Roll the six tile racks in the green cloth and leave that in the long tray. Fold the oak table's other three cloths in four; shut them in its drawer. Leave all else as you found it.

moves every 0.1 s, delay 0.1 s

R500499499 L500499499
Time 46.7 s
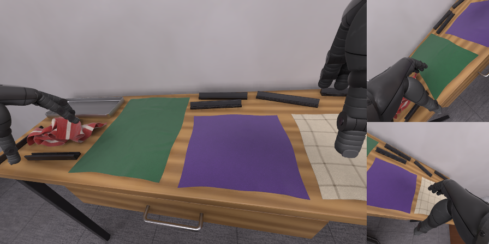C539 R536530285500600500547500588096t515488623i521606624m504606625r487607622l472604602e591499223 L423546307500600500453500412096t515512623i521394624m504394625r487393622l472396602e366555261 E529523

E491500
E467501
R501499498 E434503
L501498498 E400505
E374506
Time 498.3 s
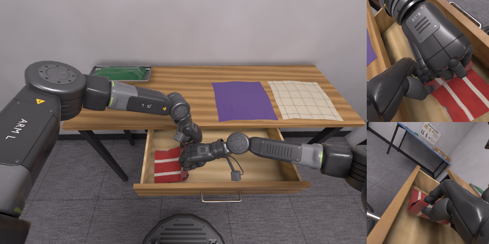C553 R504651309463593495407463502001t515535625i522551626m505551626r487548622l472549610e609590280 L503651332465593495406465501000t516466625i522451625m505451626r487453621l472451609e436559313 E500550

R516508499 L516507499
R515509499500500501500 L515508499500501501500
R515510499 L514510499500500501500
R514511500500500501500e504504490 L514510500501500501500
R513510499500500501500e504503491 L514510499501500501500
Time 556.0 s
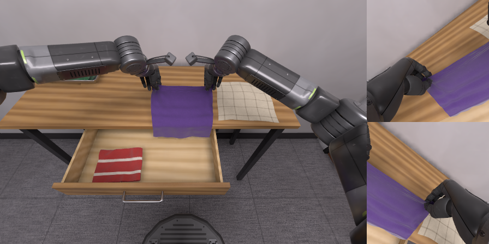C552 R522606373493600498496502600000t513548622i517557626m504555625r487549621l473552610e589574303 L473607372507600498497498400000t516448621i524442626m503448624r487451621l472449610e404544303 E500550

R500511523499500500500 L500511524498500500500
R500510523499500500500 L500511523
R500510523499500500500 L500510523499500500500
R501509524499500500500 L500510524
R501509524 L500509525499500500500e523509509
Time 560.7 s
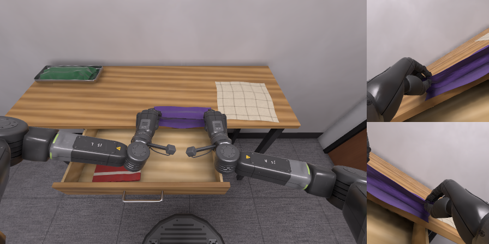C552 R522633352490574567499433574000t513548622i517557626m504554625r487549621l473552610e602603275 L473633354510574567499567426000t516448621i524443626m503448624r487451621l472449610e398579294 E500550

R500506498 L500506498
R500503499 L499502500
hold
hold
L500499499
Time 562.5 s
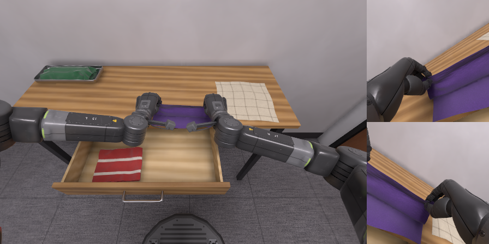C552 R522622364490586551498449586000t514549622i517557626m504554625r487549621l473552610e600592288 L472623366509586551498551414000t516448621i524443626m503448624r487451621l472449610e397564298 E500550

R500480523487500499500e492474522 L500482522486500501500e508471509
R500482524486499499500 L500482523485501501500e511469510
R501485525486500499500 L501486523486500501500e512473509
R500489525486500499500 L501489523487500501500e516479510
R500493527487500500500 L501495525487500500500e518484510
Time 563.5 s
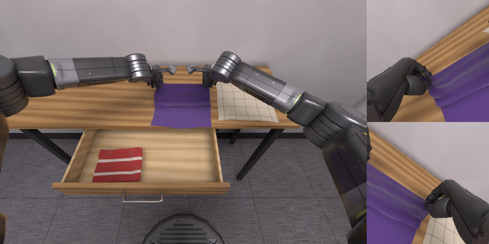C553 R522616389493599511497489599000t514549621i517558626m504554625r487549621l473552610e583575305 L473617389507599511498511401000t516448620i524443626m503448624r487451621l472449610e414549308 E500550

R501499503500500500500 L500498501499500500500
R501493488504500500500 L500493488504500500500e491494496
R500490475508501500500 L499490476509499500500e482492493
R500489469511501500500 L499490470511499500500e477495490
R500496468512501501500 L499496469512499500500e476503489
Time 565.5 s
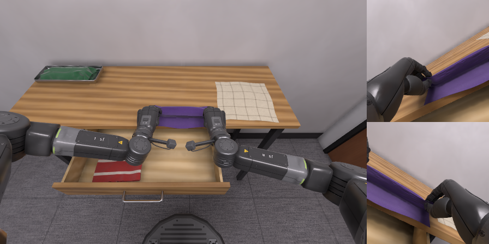C552 R522633355490575566500434575000t514549622i517557626m504554625r487549621l473552610e601603277 L473633357509575566500566425000t516448620i524443626m503448624r487451621l472449610e399578295 E500550

R500504491 L500504490
R500502494 L500502494501500500500
L500500497
R500500498
hold
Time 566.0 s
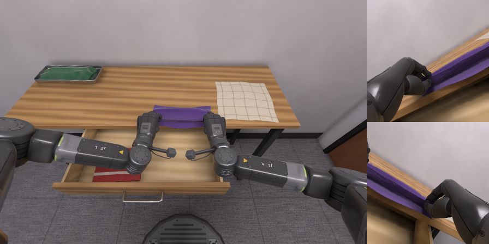C552 R522635352490573568500432573000t514549622i517557626m504554625r487549621l473552610e601604276 L473635354510573568500568427000t516448620i524443626m503448624r487451621l472449610e399580295 E500550

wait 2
R500498500t504519490i503482493m501494497r500501501l499501500 Lt502485492i496517493m501504498r500499501l500499500
R500497499t502505497i503490496m500500499r500507501l499505500 L500498499t501499498i497508496m501498499r500493501l499494500
R500497498t501488502i503501499m500507500r500512500l499511500 L500497498t499516503i497498499m501491501r500488500l499489500
R500497496t499482502i502506499m500509500r501509500l500510500 L500496497t499522504i498494499m500489501r501491500l500487500
R500497495t499481503i502507500m500508501r500508500 L500496495t499525505i498494499m500488502r500492500l501493500
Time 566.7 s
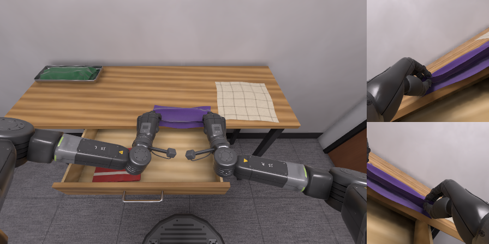C552 R522634352490573568500432573000t515543622i520558625m504558625r487558622l472559610e601604275 L473635353510573568500568427000t516454621i522441626m504443624r487442622l471440610e399579294 E500550

R500497493t500489501i501506500l501505500 L500497493t500513502i499496500m500495501l501496500e500498501
R500497490t500497500i500502500m500501500r500503500 L500498490t500503501m500499501r500497500
R500498487t500501500 L500498487t500499500m500501500
R500498486i500499500 L500498485t500498500i500501500
R500497484 L500497484
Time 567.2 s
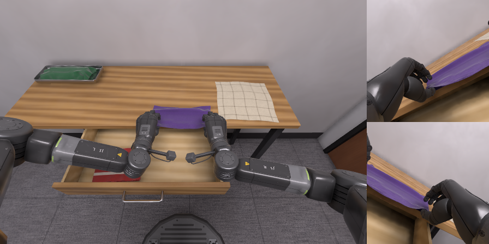C552 R522633348490573568500432573019t515529624i521564625m504564625r487564622l473566610e602604273 L472634349510573568500568427019t515471625i521436625m504436625r488436622l472434610e398579294 E500550

R500496483 L500496484
R500495483 L499495484
R500495486 L499495486e498499499
R500495489 L500495488
R500496494
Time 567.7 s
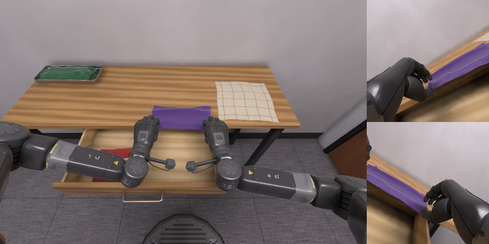C552 R522632341490573568500432573018t515530624i521563625m504564625r488564622l473566610e604605271 L472632343510573568500568427018t515470624i521437625m504436625r488436622l472434610e397580293 E500550

hold
L500499500
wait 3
R500497500499497500500t500497500i500503500m500503500r500503500l500503500e504493504 L500496502499503500500t500503500i500497500m500497500r500497500l500497500
R500495501497494499500t500493500i500507500m500507500r500507500l500507500 L500494504497506501500t500507500i500493500m500493500r500493500l500493500
R501492502494490498500 L499490508495511502500
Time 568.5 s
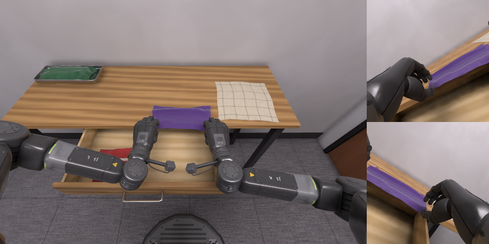C552 R522631340489573567498433574022t515528624i521565625m504565625r488565622l473568610e605603272 L473631342511573567499568426021t515471625i521435625m504435625r488435622l472433610e395578293 E500550

R500491502492487498500 L499489509494514503500
R500490502492485497500 L500486511493516503500
R499490502492485497500 L501487511493516503500e485468495
R499490502492485497500 L501488512493515503500e488467497
R499491503492485497500 L501490512494515503500
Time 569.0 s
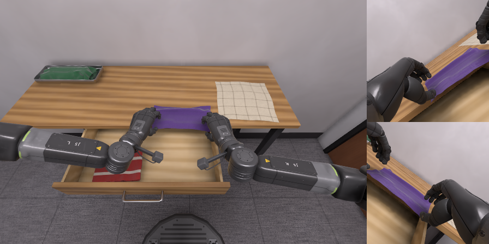C552 R521627341479582554478443579032t515523624i521570625m504571625r488571622l473573610e613591274 L473626346522580555478559423032t515476624i521430625m504430625r488429622l472428610e388564290 E500550

R499493503493485497500 L501490512494515503500
R498494503494485496500 L502492512494515503500
R497494502494485496500 L502493512494515504500
R497496503494486496500 L503495512494515504500
R496497503495486496500 L503496513495515504500
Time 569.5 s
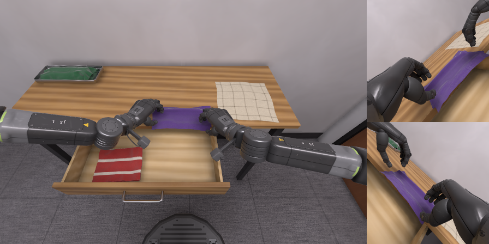C552 R520625341473588540458452577032t515523624i521570625m504571625r488571622l473573610e617582277 L474623351528586542458550425032t515476624i521430625m504430625r488429622l472428610e386555289 E500550

R495498503496486495500 L504498513495515504500
R494498502496486495500e497471517 L505499514495515504500
R493499502496485495500 L507498515495515504500
R491499502496485495500 L508499516495516505500
R490499502496485494500 L510499516496516505500
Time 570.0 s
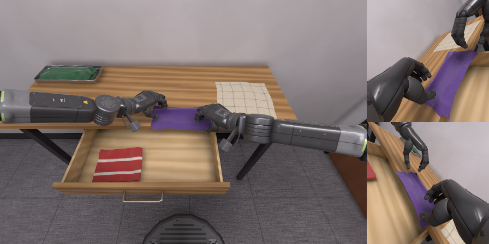C552 R517625342473593525435463567032t515523624i521570625m504571625r488571622l473573610e615566286 L477623358531592525435540435032t515476624i521430625m504430625r488429622l472428610e391548294 E500550

R488499502496485494500 L511499516496516505500
R487499502496484494500 L512499516496516506500
R486500503496484494500 L512499515496516506500
R487500503497484494500 L513500514496516506500
R487500503497485494500 L513500514496515506500
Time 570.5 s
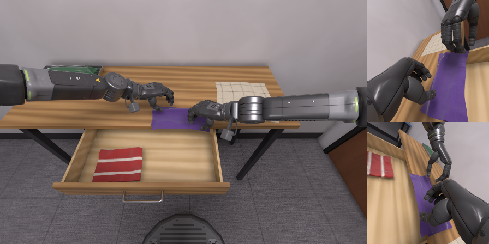C552 R511626343477597512417474549032t515523624i521570625m504571625r488571622l473573610e601543299 L482623366527596511417529453032t515476624i521430625m504430625r488429622l472428610e403546303 E500550

R486500504498485494500 L514500513497515506500e533507517
R487500505498486494500e444462516 L514500511497514506500e532509514
R488500504498487494500e462484510 L513501508498513506500
R489501503498487494500e472496508 L514501506498513506500
R488502503498487493500e473500508 L516501505499513507500
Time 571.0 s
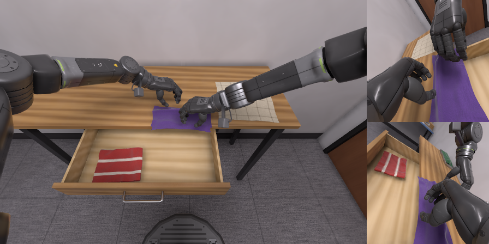C552 R506626345483598505406483530032t515523624i521570625m504571625r488571622l473573610e581527306 L487624371519598501406519471032t515476624i521430625m504430625r488429622l472428610e416549308 E500550

R485505508499485492500e466504510 L518504505499514508500
R482509514499483491500e460512512 L520510504499516510500
R483513517499484492500e462519511 L519514502499514509500e549523507
R487513514499489494500e474522509 L515515501499510507500e540524502
R492512509500494497500e487520507 L509514501500506504500
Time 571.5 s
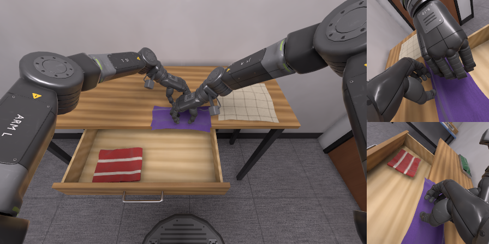C553 R498630351497600500400497504032t515523624i521570625m504571625r488571622l473573610e562533311 L496629373504600495400504496032t515476624i521430625m504430625r488429622l472428610e439557313 E500550

R497510505e495516503 L504512500
R500508501e501514503 L501509499
R500504500e504511502 L500506499
R500503499500500500500 L500503499
hold
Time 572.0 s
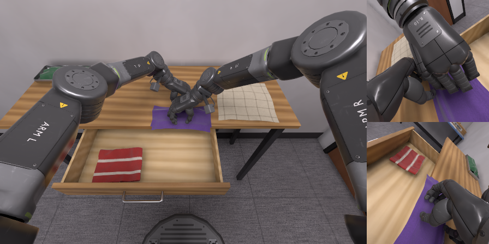C553 R497634353499600500400499500032t515523624i521570625m504571625r488571622l473573610e562538312 L497634374502600495400502500032t515476624i521430625m504430625r488429622l472428610e444562313 E500550

hold
hold
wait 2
L499499498
hold
hold
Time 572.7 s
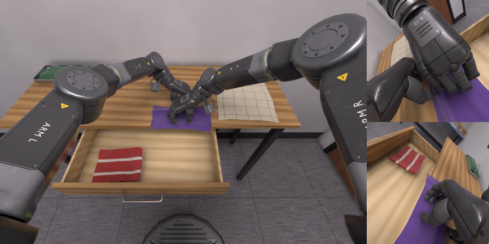C553 R497635353499600500400499500032t515523624i521570625m504571625r488571622l473573610e562538312 L497634374502600495400502500032t515476624i521430625m504430625r488429622l472428610e444561312 E500550

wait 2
R500501499 L500502498
R500504499 L500505498
R500506500 L500508497
R500506500 L500507497
R500506499 L500506498
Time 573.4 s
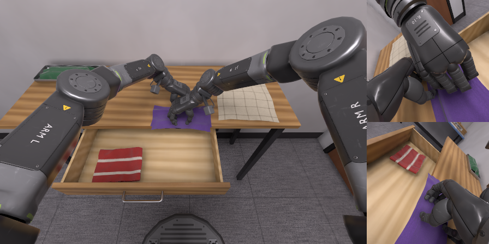C553 R497636353499600500400499500033t516523624i521570625m504571625r488571622l473573610e562539312 L497636374502600495400502500032t515477624i521430625m504430625r488429622l472428610e444563313 E500550

R500505499 L499506498500500501500
hold
R500504500t500501500 L500505498
L500504498
R501503499
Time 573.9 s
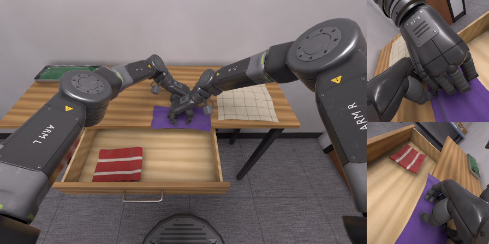C552 R497636354499600500400499500033t516523624i521570625m504570625r488571622l473573610e561540313 L497636374501600495400501499032t514477624i521430625m504430625r488429622l472428610e445564313 E500550

Li500499501
Lt501501500
R500503499 L499503498m500500501
Rt499501500r500499500l500499500
Rt500507499i500497500m500498500r500495500l500495500 Lt502501501
Rt500513497i499494499m500497499
Rt501515497i499493499m500496499 Li500498500
Rt500508498i500496499r500497500l500497500
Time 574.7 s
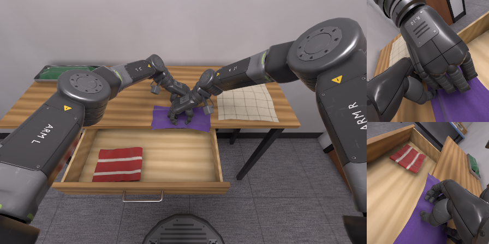C552 R497636354499600500400499500021t515531622i521567625m504568624r488566622l473568610e561540313 L497636374501600495400501500032t515476625i521430626m504430625r488429622l472428610e445563313 E500550

Rt500500501i500498500r500497500l500497500 Lm500499500
Rt499496502m500499501r500497500l500497499
Rt499495502i500501501 Lt502501500
Rr500498500l500498500 Li500500499
Ri500500501m500499500r500498500l500498500 Lt502502500
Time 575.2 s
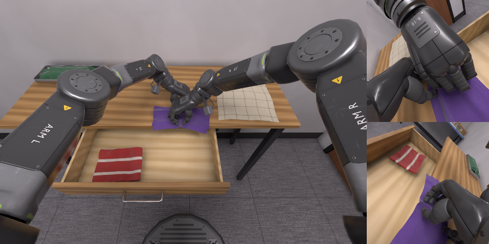C552 R497636354498600500400498500016t515534623i521564625m504566625r488562622l473564609e562540313 L497636374501600495400501500032t515476624i521429625m504429625r488429622l472428610e445563313 E500550

Rt500501500i500497500m500498500r500498500 Lt501496500i500505500m500504500r500505500l500504500
Rt501512497i500492498m500495499l500498500 Lt500496500i500503500m500505500l500505500
Rt502522491i499486495m500492497r500499500 Li500504500r500506500l500505500
Rt503523490i499487495m500492497r500498500l500498500 Lt500495500i500505500m500504500r500506500l500506500
R501502499t502517492i500490496m500494498r500497500l500498500 Lm500504500r500506500l500506500
R501503499m500495499l500498500 Lt500495500i500504500m500504500r500506500l500506500
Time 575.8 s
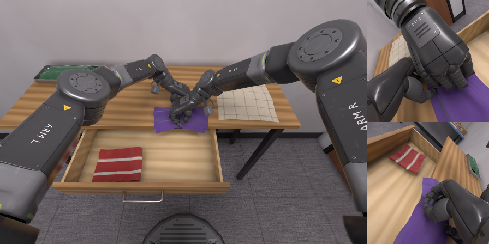C552 R497637354498600500400498500000t516543620i520558623m504560623r488560622l473561609e562540313 L497636374501600495400501500025t515474624i521434625m504435625r488436622l472434610e445563313 E500550

Rt502517492i500488496m500495499l500498500 Lt500494500i500505500m500504500r500506500l500506500
Rm500494499r500498500l500498500 L501503498i500505500m500504500r500506500l500506500
Rt502518492i499487496 Lt500499499i500505500m500505500r500506500l500506500
Rr500498500l500498500 L501502498i500505500m500505500r500506500l500506500
Rt502520491i499486495m501494498 Li500505500m500505500r500506499l501506500
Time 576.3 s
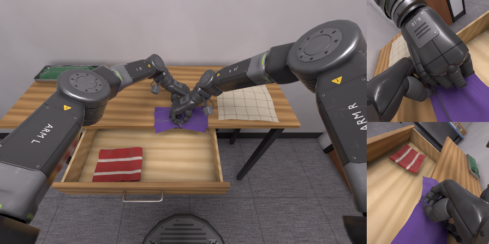C552 R497637354498600500400498500000t516543621i521558624m504558624r488556622l472558609e562540313 L497636374500600495400500499014t514471624i521442626m504442625r488447622l472445610e445563313 E500550

Rr500498500l500498500 L500503499i500506500m500505500r500505499l501506499
Rm501493498 Li500506499m500505500
R501503498t502521490i499485495 Li500507499m500505500
Rm500493497l500499500 Li500506499m500505500
Rm500493497r500499500 Li500506498m500505500
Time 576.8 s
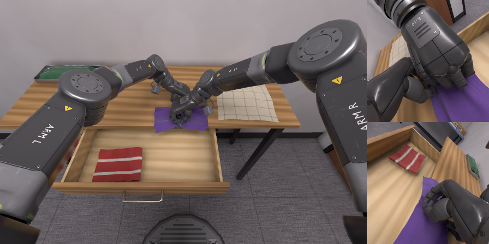C552 R496636354498600500400498500000t516543622i521558625m505557625r488554622l472556609e562540313 L497636374501600495400501500009t515472624i521448626m504449625r488453621l473451609e445563313 E500550

Rt502522489i499484494r500498500l500499500 Lt501495500i499503499m500501500
Rm500492497l500499500 Lt502483496i498508497m500502498
Lt503472491i498514494m501505497
R501503499t503523489l500499500 L499503498t504468487i498518491m501507496
Li499518491m501507497
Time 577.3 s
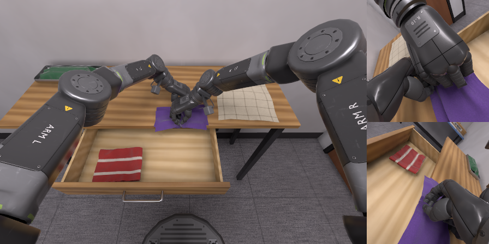C552 R497636354498600500400498500000t516543622i520557625m504556625r487553622l472555609e562540313 L497636374501600495400501500000t515466623i520451625m504452624r488453621l473451609e445563313 E500550

Ri499484494r500498499 Lm500507497
Rl500499500 Li498519491m500507497
Rt503524489 L500503498
Ri501483493 Lt503472488m500507497
Ri501483493m501492496
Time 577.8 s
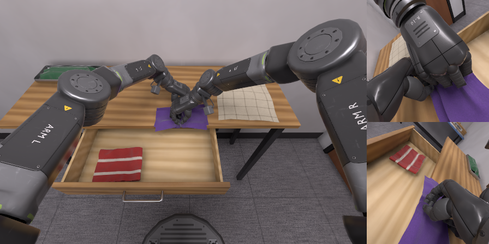C552 R497636354498600500400498500000t515543622i519557625m504556625r487552622l472553609e562540313 L497636374501600495400501500000t516464623i521450625m505454624r488453621l473451609e445563313 E500550

Rt503524488
Rr500499500 Lt503471487m502506497
hold
hold
hold
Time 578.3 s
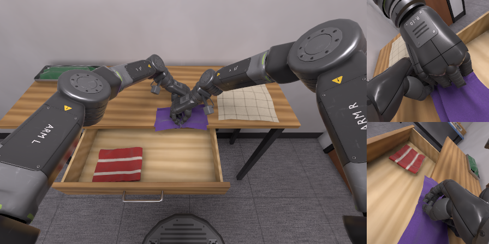C552 R497636354498600500400498500000t517543622i522557625m504556625r487552622l472553609e562540313 L497636374501600495400501500000t516463623i521450626m504455624r488453621l473451609e445563313 E500550

R501503498
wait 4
R501502498 L500502499
R501501498 L500500499
R501498498e504502500 L500497498
R501494498e506499499 L499494498
R501490498e506497499 L499490499
R500486498r500499500e505493498 L500487499
R500484498e507494498 L500484498
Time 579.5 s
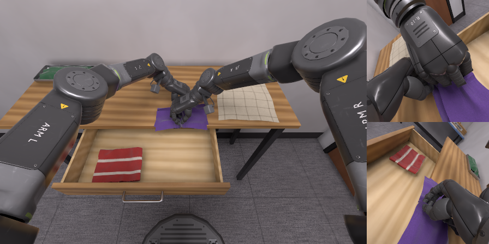C553 R497634353499600500400499500000t517543622i522557625m504556625r487551622l472553609e564538312 L497634373501600495400501500000t515463623i521449626m505458622r488453621l473451609e443560312 E500550

R500483498e508495498 L500482498
R500480498e509494498 L500479498
R501477499e510492498 L500477498
R500475498e509490496 L500475497
R500474497e507490497 L499474497
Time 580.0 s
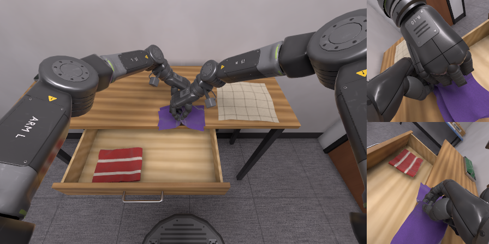C553 R497626353499600500400499500000t517543622i522557625m504556625r487551622l472553609e568536311 L497627373501600495400501500000t515463623i521449626m505459622r488453621l473451609e440555313 E500550

R500474497e507489496 L500473496
R500474497e506489496 L500474496
R500473496e505486495 L500473496
R500474495e505486495 L500474495
R500473494 L500473494
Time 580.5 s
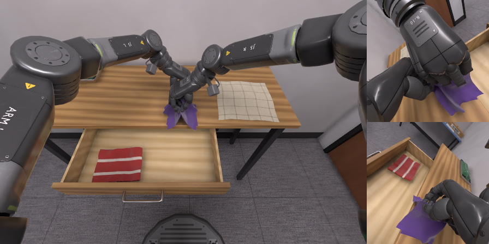C553 R497613352499600500400499500000t517543622i522557625m504556625r487551622l472553609e572527308 L497613372501600495400501500000t515463623i521449626m505459622r488453621l473451609e436544312 E500550

R500475493 L500474493
R500479493 L499479493
R500484495 L499484495
R500491497 L500491497
R500496498m500493497
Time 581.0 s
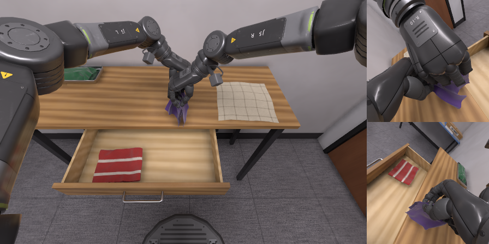C552 R497604350499600500400499500000t517544622i522557625m504555624r487551622l472553609e573522306 L497604370501600495400501500000t515463623i521449626m505459622r488453621l473451609e433539312 E500550

hold
Rl500499500
hold
hold
hold
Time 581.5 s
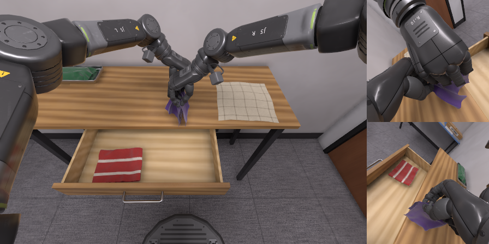C552 R497603350499600500400499500000t517544622i522557625m504554624r487551622l472552609e573522306 L497603370501600495400501500000t515463623i521449626m505459622r488453621l473451609e433538311 E500550

hold
L499499499
hold
hold
hold
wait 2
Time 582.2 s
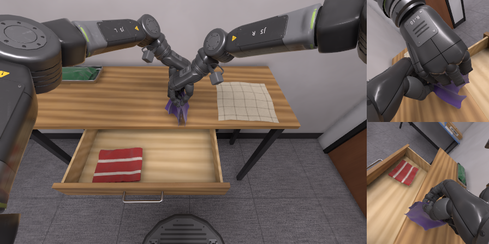C552 R497603350499600500400499500000t517544622i522557625m504554624r487551622l472552609e573522306 L497604370501600495400501500000t515463623i521449626m505459622r488453621l473451609e433538311 E500550

hold
R502499492 L502498492
R504499485 L504499485
R508499476 L507499476
R510499470 L510499470
R513500467500500499500 L512500467
R515501468 L513500468
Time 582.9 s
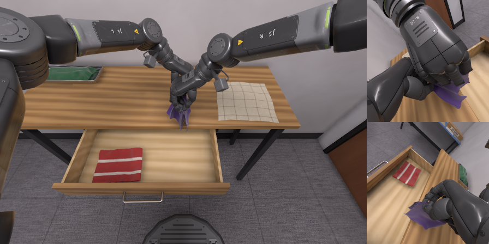C552 R500603341499600500400499500000t517544622i522557625m504554624r487551622l472552609e579517302 L500604361501600495400501500000t515463623i521449626m505459622r488453621l473451609e428532309 E500550

R517501471 L514501471
R517501473500499500500 L516501474
R518502475 L518502476
R520503477 L520502477
R523503478 L522503478
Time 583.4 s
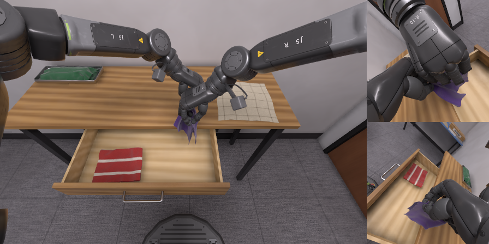C552 R508605328499600500400499499000t517544622i522557625m504554624r487551622l472552609e588513296 L508605348501600495400501500000t515463623i521449626m505459622r488453621l473451609e428527308 E500550

R525503479 L524503479e511500502
R527504479 L526504479e513503503
R528505480 L528505481e516501502
R529506481e531509483 L530506482
R529506483e536514481 L531506483
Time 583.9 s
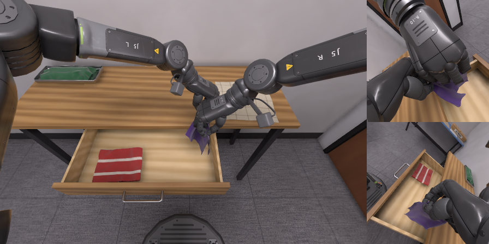C552 R521607319499600500400499499000t517544622i522557625m504554624r487551622l472552609e600513289 L520607338501600495400501500000t515463623i521449626m505459622r488453621l473451609e436526309 E500550

R530507485e538521480 L530507485
R530508486e535523479 L530508487
R529508489e533523478 L529507490
R529509491e531524477 L530508491
R531510493e531528475 L531509493e524516502
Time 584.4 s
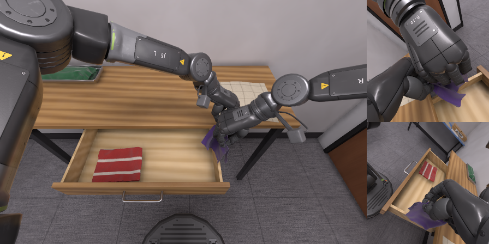C552 R535611312499600500400499499000t517544622i522557625m504554624r487551622l472552609e616523278 L535611332501600495400500500000t515463623i521449626m505459622r488453621l473451609e448527310 E500550

R533511494e532534471 L533512494e524523505
R534513495e528534471 L533513495e523529504
R532514496e523533472 L531515496e523529501
R525516496e516528478 L524516496e518530501
R517516497e511523485 L517515497e514527501
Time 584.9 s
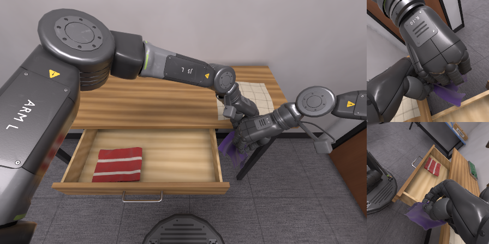C552 R550616311499600500400499499000t517544622i522557625m504554624r487551622l472552609e626536268 L549616330500600494400500500000t515463623i521449626m505459622r488453621l473451609e457538311 E500550

R508517498e506518493 L509516499e507523500
R504517499e503516497 L504517499e504522500
R501518499e502515500 L501519500e500525500
R501518499e501514500 L500519499e499525500
R500516499e501512500 L500516499e501522500
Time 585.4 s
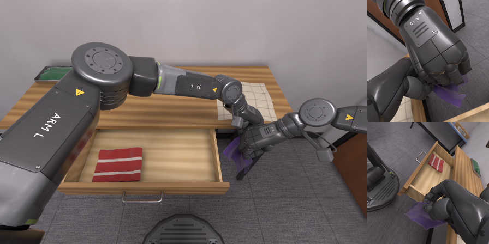C552 R555626310499600500400499499000t517544622i522557625m504554624r487551622l472552609e629547265 L554627330501600495400501500000t515463623i521449626m505459622r488453621l473451609e461553312 E500550

R500512499e501509499 L500511499e501515499
R499506499 L499506499
hold
hold
hold
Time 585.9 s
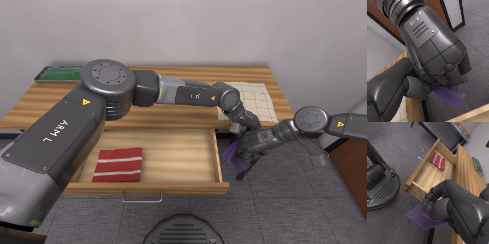C552 R555631310499600500400499499000t517544622i522557625m504554624r487551622l472552609e629550266 L555631330501600495400501500000t515463623i521449626m505459622r488453621l473451609e460556312 E500550

hold
hold
L499498500
R498499499 L499498501
hold
hold
L499499499
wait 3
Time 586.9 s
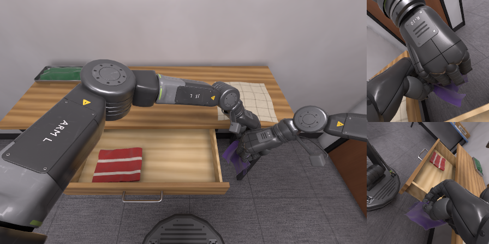C552 R555631310499600500400499499000t517544622i522557625m504554624r487551622l472552609e629549266 L555631330501600495400501500000t515463623i521449626m505459622r488453621l473451609e461557312 E500550

hold
R495499498 L495500499500500499500
R491500498500501499500 L491500499e490505502
R485501497500501498500 L485502498500500498500e482509503
R482502497 L481502497e477511503
R479502496500500498500e494504512 L479502497500499497500e475511503
R479502496500500498500 L479502496e476504502
